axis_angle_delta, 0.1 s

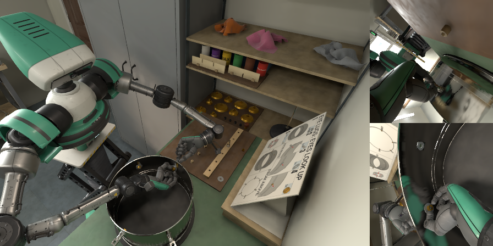R 461 -29 111, 21 98 -1, 57 -13 -81, 9, tips 17 30 107, 18 64 108, 6 44 74, -10 41 66, -22 39 60. L 471 15 116, -23 -97 0, 89 -21 40, 0, tips 16 -38 124, 17 -54 125, 7 -45 64, -10 -43 57, -22 -41 52. Base. Camera 664 -488 833, -23 70 -68, 95 32 0

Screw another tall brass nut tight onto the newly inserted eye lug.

right position: 0.0 0.0 0.0; rotation: 0.25 0.97 0.00 8.4; gripper: 0.2; thumb: 0.0 0.4 0.0; index: 0.1 -0.5 0.0; middle: 0.0 0.0 0.0; ring: 0.0 0.0 -0.1; little: 0.0 0.0 0.0
left position: 0.0 0.0 0.0; rotation: -0.08 -1.00 0.00 1.4; gripper: 0.0; thumb: 0.1 -0.5 -0.1; index: 0.1 0.5 -0.1; middle: 0.0 0.0 0.0; ring: 0.0 -0.1 -0.1; little: 0.0 0.0 0.0
base: 0.0 0.0 0.0
